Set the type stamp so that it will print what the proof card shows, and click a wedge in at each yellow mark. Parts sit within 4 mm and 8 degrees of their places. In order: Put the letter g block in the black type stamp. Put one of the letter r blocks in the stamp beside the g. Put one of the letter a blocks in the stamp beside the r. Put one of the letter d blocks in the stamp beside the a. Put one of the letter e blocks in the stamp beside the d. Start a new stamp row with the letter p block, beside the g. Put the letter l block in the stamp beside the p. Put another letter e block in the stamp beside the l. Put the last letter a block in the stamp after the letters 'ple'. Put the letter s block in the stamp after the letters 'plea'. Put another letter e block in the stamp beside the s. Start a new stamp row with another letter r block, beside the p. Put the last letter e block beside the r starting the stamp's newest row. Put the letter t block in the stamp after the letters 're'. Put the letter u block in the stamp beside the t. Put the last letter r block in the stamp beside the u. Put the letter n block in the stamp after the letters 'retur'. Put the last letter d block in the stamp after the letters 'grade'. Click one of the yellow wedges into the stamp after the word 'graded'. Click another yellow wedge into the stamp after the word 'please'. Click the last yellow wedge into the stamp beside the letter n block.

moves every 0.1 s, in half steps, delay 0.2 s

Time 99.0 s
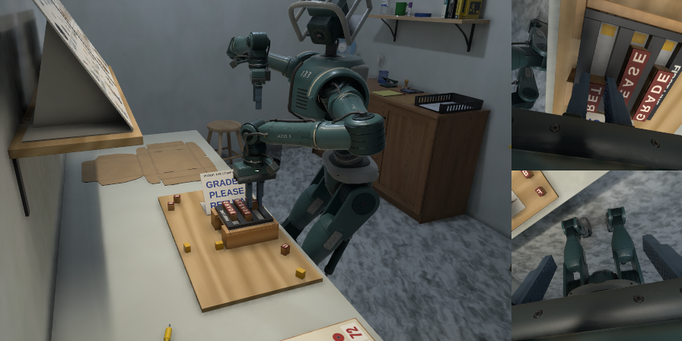C522 R502580618499600500493500600110e484540689 L502630516501600500407501463019e563562474

L497506503
L499504501
hold
hold
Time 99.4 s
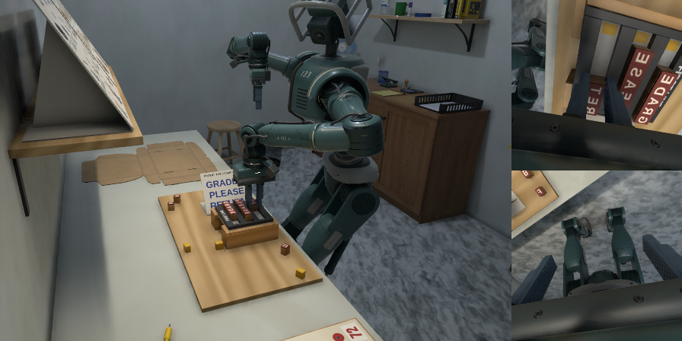C522 R502580618499600500493500600110e484540689 L502631516501600500407501463019e562563474

L499502501500502500510
L499502501500502500508
L500502500
hold
L500490500
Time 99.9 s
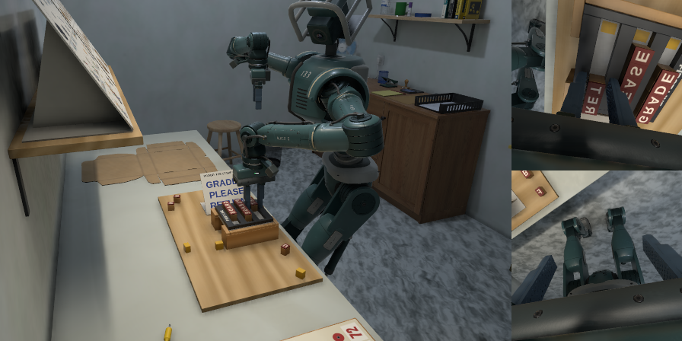C522 R502580618499600500493500600110e484540689 L501632516501600500407501464027e562563474

L500472500
L504464493500496500500
L511466483500492500500
L524482462500486500505
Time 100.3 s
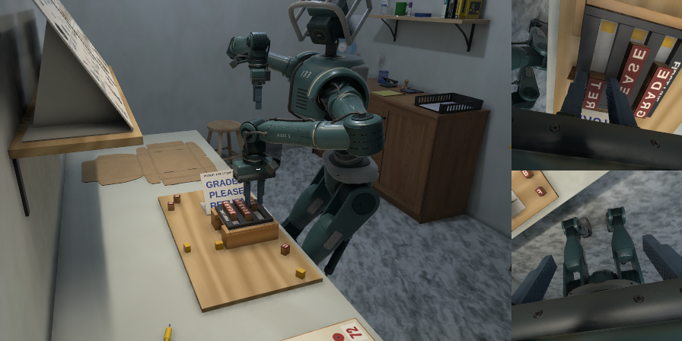C522 R502580618499600500493500600110e484540689 L502628516501600500407501464027e563562474

L539500438500478500500
L548518419500472500500e580462511
L556532407500466500500e583464517
L557540406500466500500
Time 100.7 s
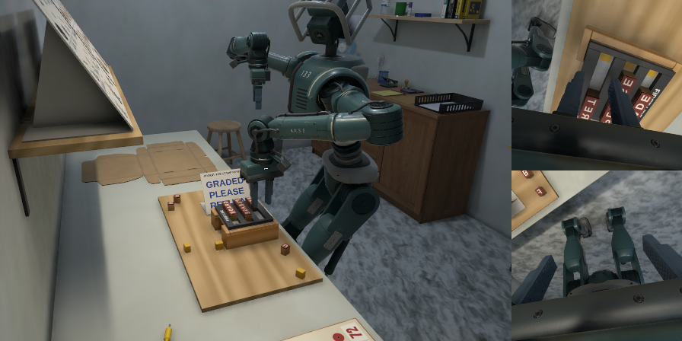C522 R502580618499600500493500600110e484540689 L508625506501600500413501451032e573556475

L555544412500468500500
L543542431500474500500
L529536454500482500500
L516526474
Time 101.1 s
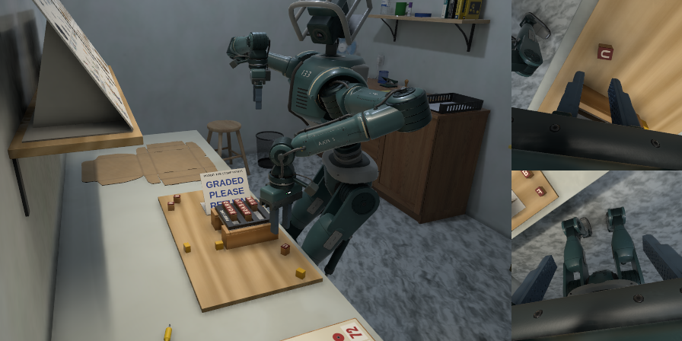C522 R502580618499600500493500600110e484540689 L520634486501600501428501431032e587549479

hold
L501502499
L500500500500498500500
hold
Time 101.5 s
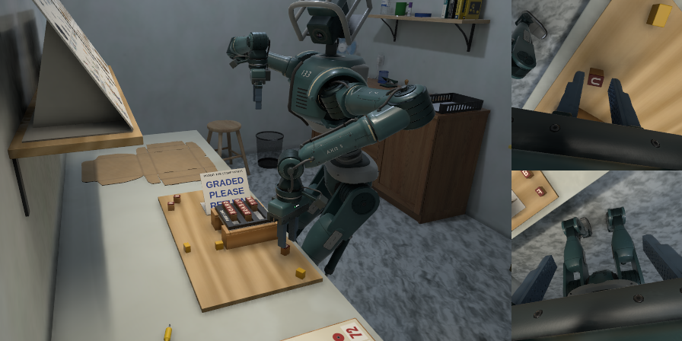C522 R502580618499600500493500600110e484540689 L523639481500600501431501427032e589547480

hold
L499518501
L497536503
L499530501
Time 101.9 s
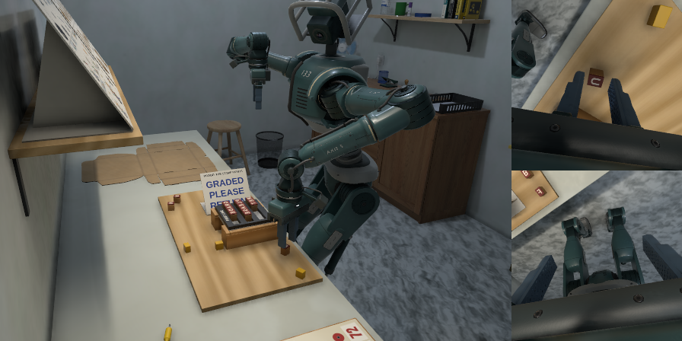C522 R502580618499600500493500600110e484540689 L523639481500600501432501427032e589547480

L500512500499500499480
hold
hold
hold
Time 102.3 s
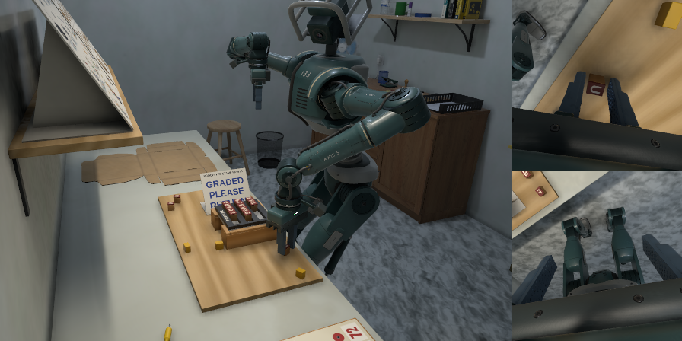C522 R502580618499600500493500600110e484540689 L523644482501600501432501427025e586549478

L499496501
L495482509500504500500
L488464519500510500500
L477440536500516500490
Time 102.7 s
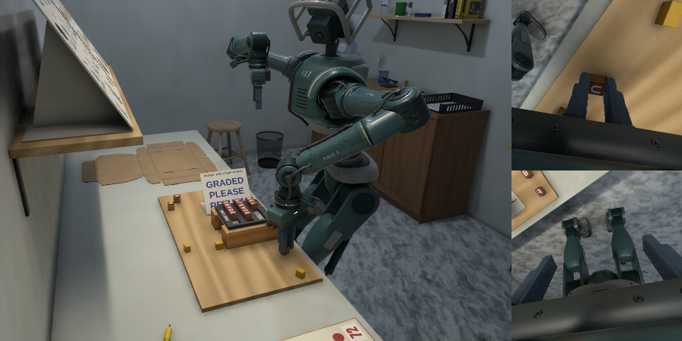C522 R502580618499600500493500600110e484540689 L523643482501600501432501427019e586549478

L464422554501522501500
L459422565500528500500e486520492
L455432572500532500500
L452456573500532500500
